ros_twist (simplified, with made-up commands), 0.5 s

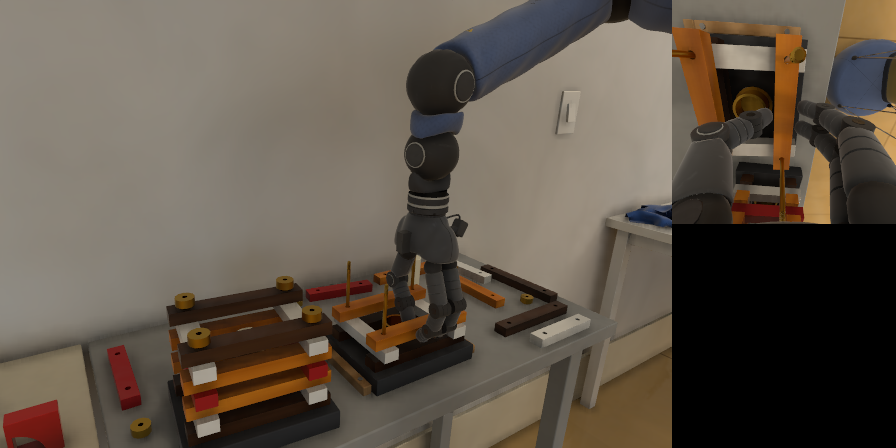R 596 -210 86, -2 1 -100, -95 30 2, 31, tips 0 -27 176, 15 27 179, -15 26 178. Base. Camera 261 379 456, 63 -72 -31, -75 -66 2

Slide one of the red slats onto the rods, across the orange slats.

twist: {linear: {x: 0.027, y: 0.031, z: 0.147}, angular: {x: 0.01, y: 0.00, z: -0.13}}
gripper: {position: 0.033}
thumb: {thumb_x: 0.000, thumb_y: -0.004, thumb_z: 0.000}
index: {index_x: 0.000, index_y: 0.000, index_z: 0.000}
middle: {middle_x: 0.000, middle_y: 0.000, middle_z: 0.000}
cmd_vel: {linear: {x: 0.000, y: 0.000}, angular: {z: 0.000}}
